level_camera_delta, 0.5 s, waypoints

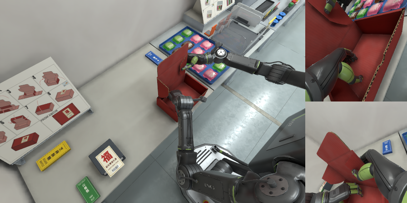R 156 648 568, -69 17 -71, -72 0 70, 4, tips 15 37 123, 16 56 125, 3 55 125, -12 58 120, -27 54 109. L 139 799 434, 0 100 1, 17 1 -99, 57, tips 14 -11 124, 21 -83 125, 4 -84 126, -13 -83 122, -27 -85 109. Base. Camera 1597, 0 87 48, 100 0 0

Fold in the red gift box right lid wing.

R498500502499499500496t501526488i503482492m501491495r500500500l500500500 L498500502498500499504t502501500i500500500m499494501r500500500l500500500 B500500500
